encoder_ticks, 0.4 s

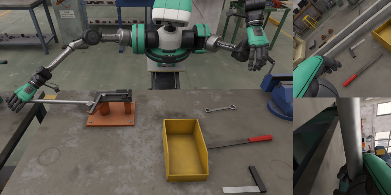R joints -38 120 -11 48 -111 -11 -148, 545 -827 46, 20 -69 -69, 97 6 23, 21, tips 14 29 124, 21 65 125, 4 65 125, -12 65 122, -27 68 109. L joints 104 38 -34 86 56 -115 26, 567 263 327, 1 0 -100, -100 0 -1, 96, tips 15 12 123, 21 -106 124, 4 -106 125, -13 -107 122, -28 -104 102. Torso joints 162. Camera 1270 -167 707, -77 1 -64, 1 100 0
1618,3412,1920,2594,781,1927,369,21,14,29,124,21,65,125,4,65,125,-12,65,122,-27,68,109,3232,2483,1661,3025,2690,736,2344,96,15,12,123,21,-106,124,4,-106,125,-13,-107,122,-28,-104,102,162

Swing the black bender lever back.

1585,3448,1931,2587,795,1972,393,6,17,35,124,21,64,125,4,65,125,-12,65,122,-27,67,109,3232,2483,1661,3025,2690,736,2344,96,15,12,123,21,-106,124,4,-106,125,-13,-107,122,-28,-104,102,162
